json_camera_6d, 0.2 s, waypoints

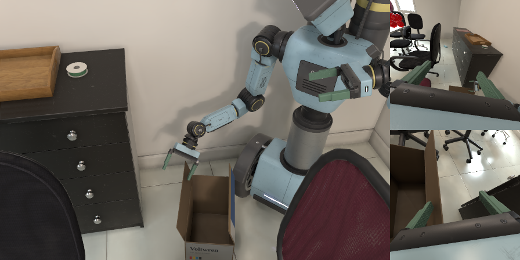R -79 186 1617, -41 91 -5, -87 -40 -27, 110. L 332 -118 995, -97 17 17, 4 -57 82, 110. Camera 1614, 0 -75 -66
{"right": {"position": [-0.079, 0.186, 1.617], "rotation": [0.263, 0.063, -0.963, -0.875, -0.405, -0.266], "gripper": 0.110}, "left": {"position": [0.332, -0.118, 0.995], "rotation": [-0.232, -0.804, -0.548, 0.041, -0.571, 0.820], "gripper": 0.110}}

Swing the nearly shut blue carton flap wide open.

{"right": {"position": [-0.103, 0.193, 1.625], "rotation": [0.270, 0.066, -0.961, -0.869, -0.412, -0.273], "gripper": 0.110}, "left": {"position": [0.332, -0.118, 0.995], "rotation": [-0.233, -0.804, -0.548, 0.042, -0.571, 0.820], "gripper": 0.110}}
